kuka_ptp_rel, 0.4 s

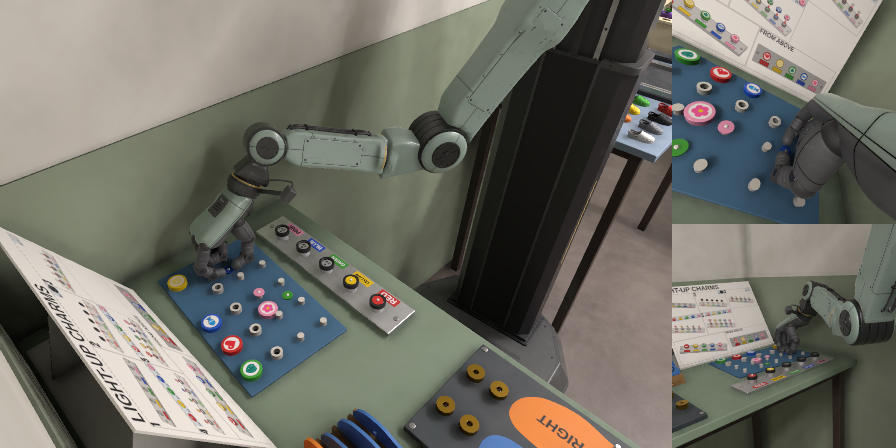R joints 37 24 79 19 -70 -20, 647 -312 823, 3 11 -99, 96 -26 0, 4, tips 23 38 128, 24 71 130, 8 52 84, -13 49 75. Torso joints 649. Camera 1038 282 1535, -58 -48 -65, -65 76 1

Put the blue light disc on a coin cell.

PTP_REL {A1 -0.03, A2 0.03, A3 1.30, A4 -0.17, A5 -1.23, A6 0.48}
GRIP(0.9)
